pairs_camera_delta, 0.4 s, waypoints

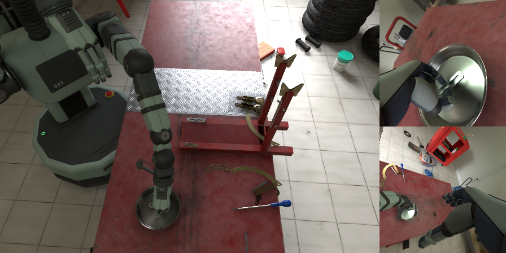R -208 -139 590, 0 56 83, 67 62 -42, 81, tips 13 -10 103, 18 89 104, 3 90 105, -11 90 102. L -99 275 931, 1 56 83, 7 -83 55, 6, tips 14 -25 91, 15 -50 91, 5 -37 54, -8 -35 48. Camera 945, 0 -56 -83

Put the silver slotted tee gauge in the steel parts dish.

R: position x=+0 y=+0 z=+0 | L: position x=+0 y=+3 z=+5 rotation rx=-0.1 ry=-0.4 rz=+0.3 grip=-6 thumb thumb_x=+1 thumb_y=-4 thumb_z=-2 index index_x=+0 index_y=+4 index_z=-2 middle middle_x=+0 middle_y=+0 middle_z=+0 ring ring_x=+0 ring_y=+1 ring_z=+1
